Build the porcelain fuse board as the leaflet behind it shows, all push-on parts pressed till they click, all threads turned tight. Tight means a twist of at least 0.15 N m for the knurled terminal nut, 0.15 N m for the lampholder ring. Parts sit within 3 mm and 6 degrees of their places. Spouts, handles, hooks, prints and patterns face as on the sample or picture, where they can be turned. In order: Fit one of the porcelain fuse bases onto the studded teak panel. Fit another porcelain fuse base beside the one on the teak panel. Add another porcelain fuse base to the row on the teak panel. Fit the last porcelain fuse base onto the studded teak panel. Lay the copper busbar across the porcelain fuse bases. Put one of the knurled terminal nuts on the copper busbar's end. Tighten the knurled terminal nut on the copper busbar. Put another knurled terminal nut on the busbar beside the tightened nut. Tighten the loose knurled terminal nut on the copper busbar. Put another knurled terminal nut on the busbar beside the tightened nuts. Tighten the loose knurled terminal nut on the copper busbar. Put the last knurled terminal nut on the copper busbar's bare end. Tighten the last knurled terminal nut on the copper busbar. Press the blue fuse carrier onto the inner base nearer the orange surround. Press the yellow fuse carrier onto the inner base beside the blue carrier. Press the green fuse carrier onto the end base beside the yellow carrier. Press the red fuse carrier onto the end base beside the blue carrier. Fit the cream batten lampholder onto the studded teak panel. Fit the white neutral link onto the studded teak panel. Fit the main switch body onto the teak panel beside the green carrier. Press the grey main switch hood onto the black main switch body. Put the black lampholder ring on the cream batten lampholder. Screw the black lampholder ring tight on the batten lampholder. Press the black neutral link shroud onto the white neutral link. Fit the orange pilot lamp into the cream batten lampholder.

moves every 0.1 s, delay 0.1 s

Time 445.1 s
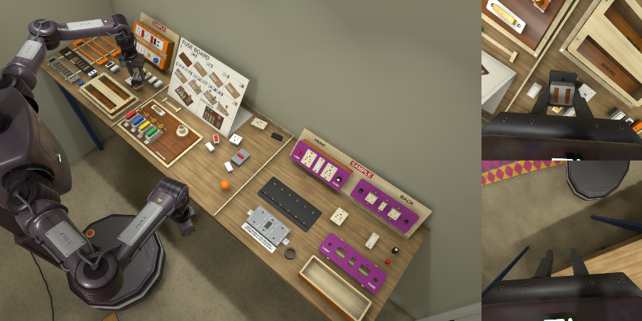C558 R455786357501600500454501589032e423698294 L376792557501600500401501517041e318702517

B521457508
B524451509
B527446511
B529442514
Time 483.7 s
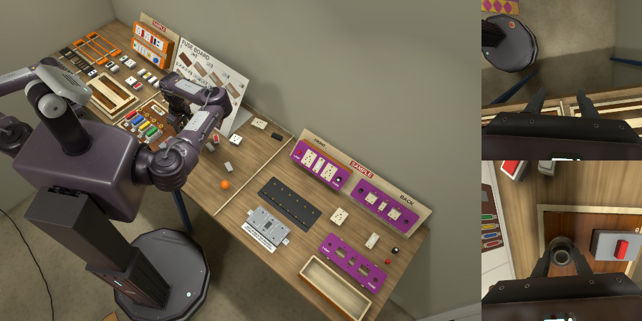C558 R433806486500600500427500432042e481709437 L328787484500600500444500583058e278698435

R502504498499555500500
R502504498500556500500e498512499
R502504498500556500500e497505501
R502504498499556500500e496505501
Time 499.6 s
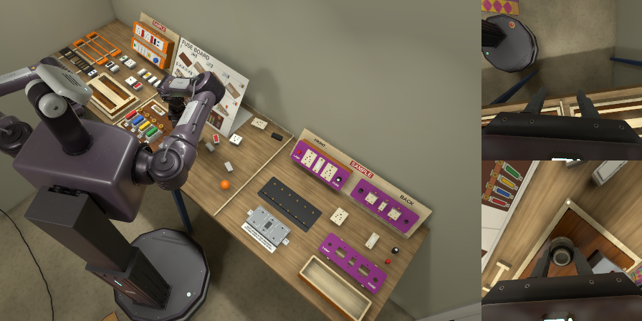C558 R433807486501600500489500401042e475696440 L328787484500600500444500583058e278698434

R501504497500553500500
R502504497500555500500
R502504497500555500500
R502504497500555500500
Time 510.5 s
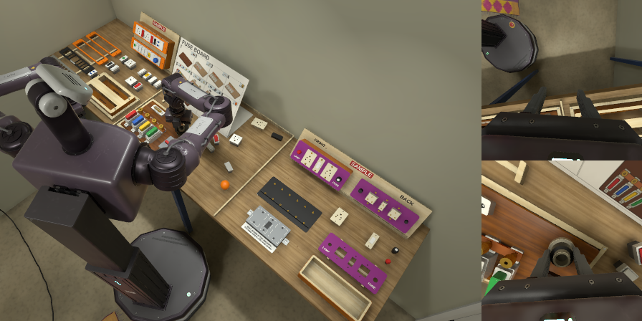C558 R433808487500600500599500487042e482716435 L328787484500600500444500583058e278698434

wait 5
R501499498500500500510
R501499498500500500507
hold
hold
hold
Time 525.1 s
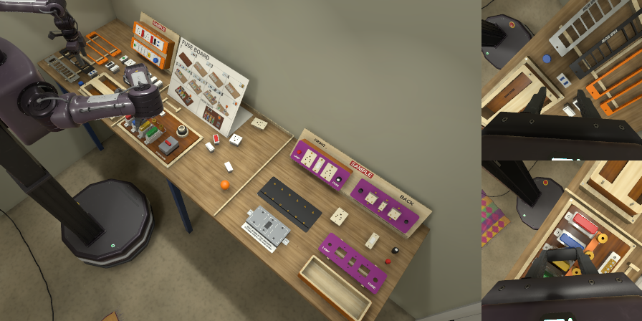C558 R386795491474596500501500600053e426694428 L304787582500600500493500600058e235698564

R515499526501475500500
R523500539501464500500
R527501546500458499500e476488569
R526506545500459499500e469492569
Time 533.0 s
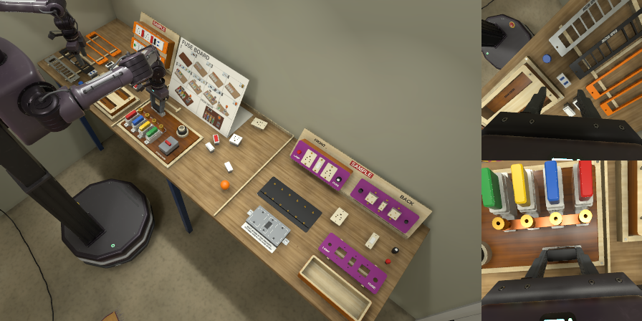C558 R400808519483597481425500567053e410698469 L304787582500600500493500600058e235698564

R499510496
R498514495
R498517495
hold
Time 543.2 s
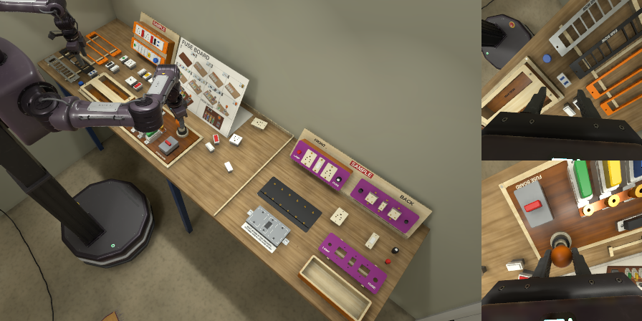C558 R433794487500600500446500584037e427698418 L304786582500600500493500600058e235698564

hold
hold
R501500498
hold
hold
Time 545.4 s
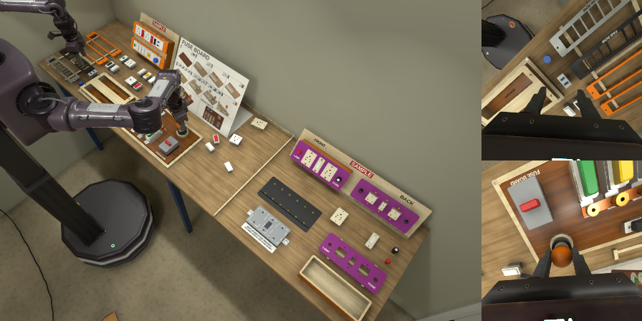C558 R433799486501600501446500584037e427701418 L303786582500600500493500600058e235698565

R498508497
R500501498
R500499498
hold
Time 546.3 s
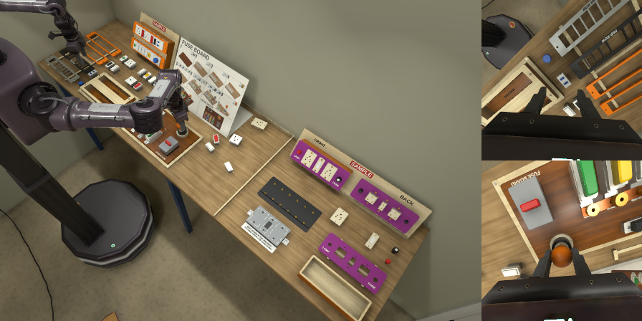C558 R433799486500600500446500584037e427701418 L304787582500600500493500600058e235698564

hold
R500498498500500500510
R500499498500500500509
hold
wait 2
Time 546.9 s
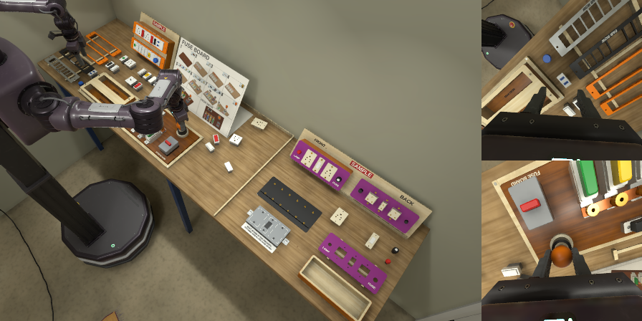C558 R433799486500600500446499584044e427701418 L304787582500600500493500600058e235698564

hold
hold
R499500500
hold
hold
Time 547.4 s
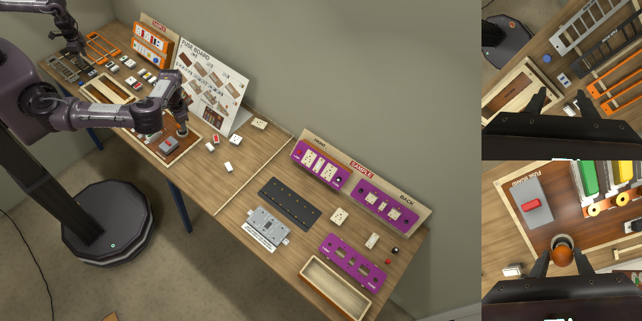C558 R433799486500600500446500584046e427701418 L304787582500600500493500600058e235698564

hold
hold
R499491499
R499482499500500499500
R499477499
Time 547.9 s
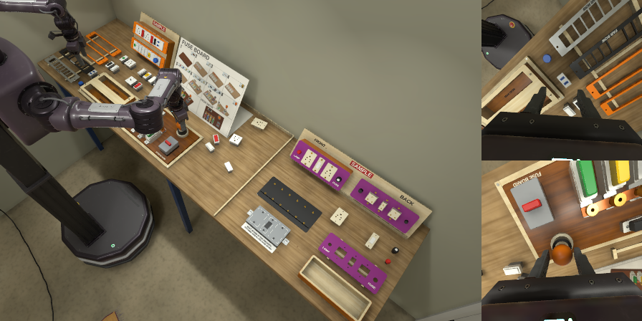C558 R433796486500600500446500584046e427700417 L304787582500600500493500600058e235698564

R499476496e499483500
R499471487e498479489
R499467475e495478477
R497469464e493487467
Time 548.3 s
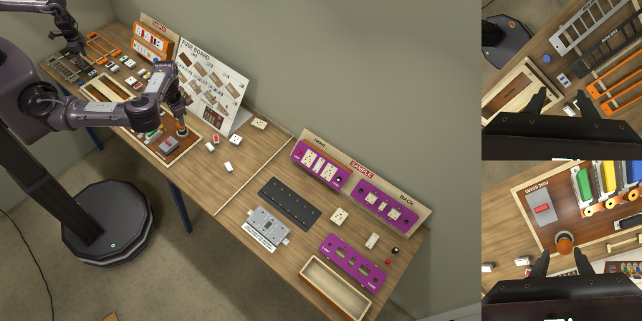C558 R433785483501600500446500584046e426694414 L304787582500600500493500600058e235698564

R497473460e491494463
R498481467e492498473
R499488478e494497484
R499494490
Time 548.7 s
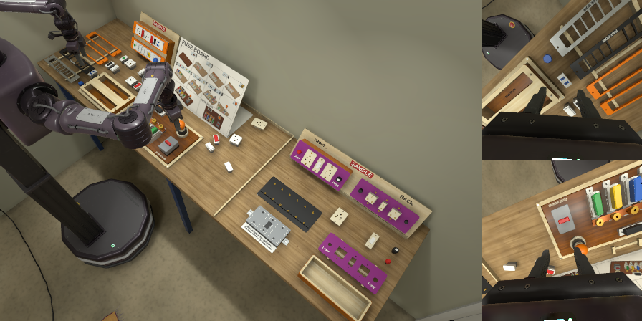C558 R432774467501600501446500584046e421690396 L304786581500600500493500600058e235698564

hold
hold
hold
hold
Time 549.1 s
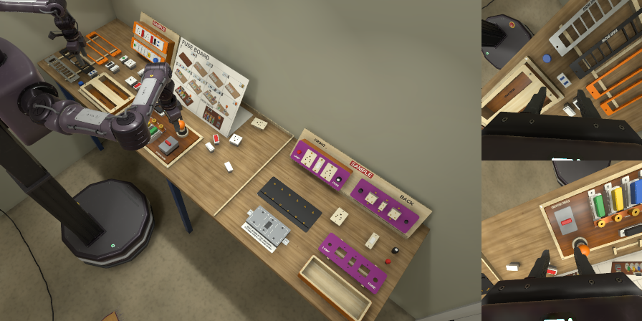C558 R432774467500600500446500584046e421690396 L304787582500600500493500600058e235698564

hold
hold
hold
hold
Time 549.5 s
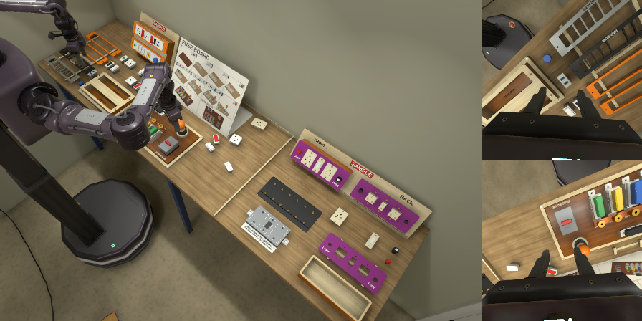C558 R432774467500600500446500584046e421690396 L304786582500600500493500600058e235698564

hold
hold
hold
hold
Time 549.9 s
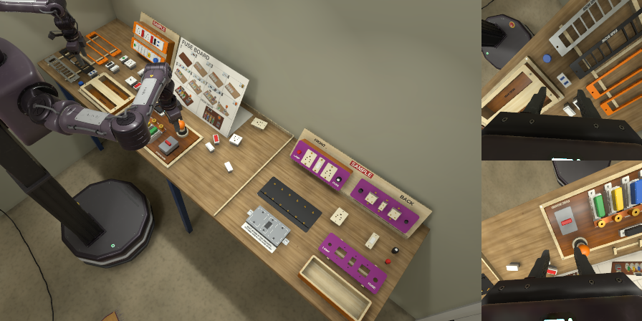C558 R432774467500600500446500584046e421690396 L304787582500600500493500600058e235698564

hold
hold
hold
hold
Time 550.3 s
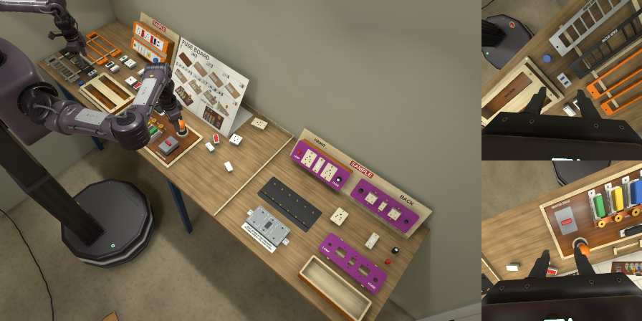C558 R432774467500600500446500584046e421690396 L304787582500600500493500600058e235698564

done
